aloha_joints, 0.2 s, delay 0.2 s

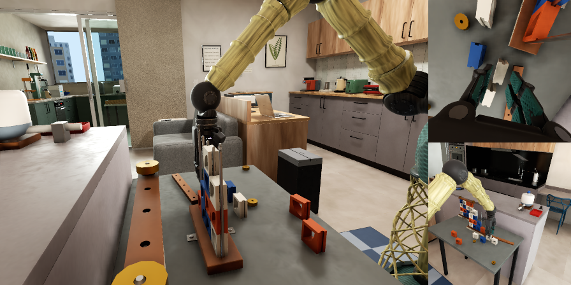R joints 138 17 -11 92 -7 -43 96, 776 -476 80, 1 0 -100, 94 -35 0, 38. Torso joints 497. Base. Camera 1145 107 350, -54 -80 -24, -82 57 -3
[2.405, 0.298, -0.193, 1.602, -0.120, -0.757, 1.672, 0.34, 0.497, 0.000, 0.000, 0.000]

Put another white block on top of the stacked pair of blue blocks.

[2.392, 0.294, -0.191, 1.602, -0.123, -0.746, 1.677, 0.34, 0.496, 0.000, 0.000, 0.001]
